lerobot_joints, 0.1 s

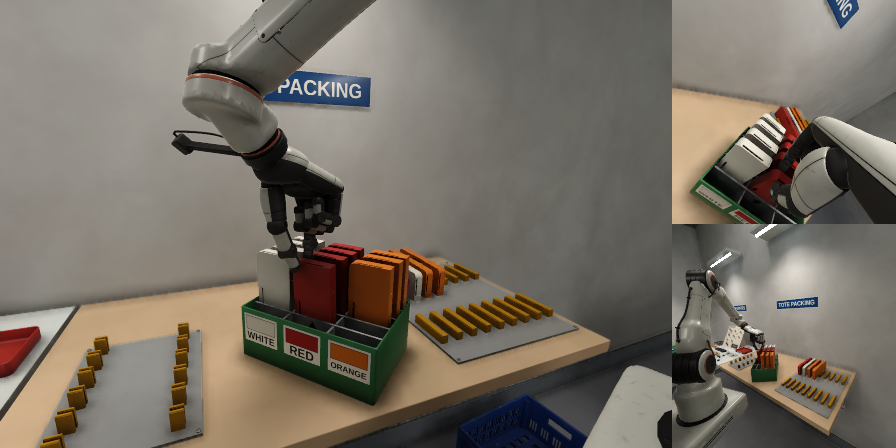R joints -26 22 100 -67 86 85, 600 94 201, -7 -9 -99, 38 -92 6, 10, tips 21 45 176, 22 89 177, 9 65 89, -14 61 80, -31 59 73. Torso joints 542. Base. Camera 146 399 395, 74 -63 -24, -64 -77 2
{"j1.pos": -25.6, "j2.pos": 21.9, "j3.pos": 100.0, "j4.pos": -67.4, "j5.pos": 85.6, "j6.pos": 85.3, "grip.pos": 8, "thumb_x.pos": 21.1, "thumb_y.pos": 44.8, "thumb_z.pos": 176.3, "index_x.pos": 21.8, "index_y.pos": 88.6, "index_z.pos": 177.2, "middle_x.pos": 9.5, "middle_y.pos": 64.5, "middle_z.pos": 88.6, "ring_x.pos": -14.0, "ring_y.pos": 60.6, "ring_z.pos": 80.0, "little_x.pos": -31.0, "little_y.pos": 59.2, "little_z.pos": 72.5, "t1.pos": 541.7, "forward.pos": 0.0, "left.pos": 0.0, "turn_left.pos": 0.0}

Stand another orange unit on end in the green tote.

{"j1.pos": -25.1, "j2.pos": 21.6, "j3.pos": 99.8, "j4.pos": -67.5, "j5.pos": 85.8, "j6.pos": 84.6, "grip.pos": 8, "thumb_x.pos": 21.3, "thumb_y.pos": 44.6, "thumb_z.pos": 176.3, "index_x.pos": 21.8, "index_y.pos": 88.6, "index_z.pos": 178.2, "middle_x.pos": 9.5, "middle_y.pos": 64.5, "middle_z.pos": 94.6, "ring_x.pos": -13.0, "ring_y.pos": 55.6, "ring_z.pos": 85.0, "little_x.pos": -31.0, "little_y.pos": 55.2, "little_z.pos": 76.5, "t1.pos": 541.6, "forward.pos": -0.1, "left.pos": 0.1, "turn_left.pos": 0.0}
